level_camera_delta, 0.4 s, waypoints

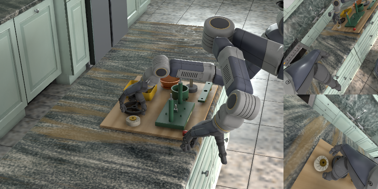R -58 922 1587, 0 100 0, -92 0 39, 70, tips 15 5 125, 24 89 125, 6 90 125, -10 40 66, -21 39 59. L 171 781 1088, 0 100 0, 73 0 -68, 96, tips 15 12 123, 21 -105 124, 4 -106 125, -13 -107 122, -28 -104 102. Base. Camera 1865, -1 47 88, 100 3 0

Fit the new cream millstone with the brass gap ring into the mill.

R497503484500497500501t500501500i500500500m500500500r500500500l500500499 L500500500500500500500t500500500i500500500 B500500500
